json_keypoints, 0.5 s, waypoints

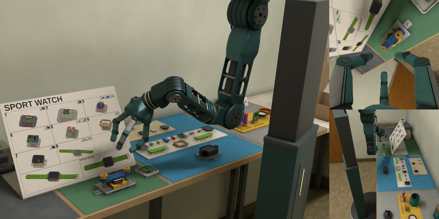R 303 356 156, 27 41 -87, -96 15 -22, 60, tips 0 -38 152, 33 19 152, -33 19 152. Base. Camera -474 1323 694, 51 -80 -32, -83 -56 5
{"arm": {"points": [271.7, 307.1, 261.0, 341.8, 350.1, 165.1, 265.2, 361.9, 147.3], "thumb": [0.0, -38.5, 152.2], "index": [32.9, 19.0, 152.3], "middle": [-32.7, 18.9, 152.0]}, "base": [0.0, 0.0, 0.000]}

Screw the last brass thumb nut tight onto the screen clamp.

{"done": true}
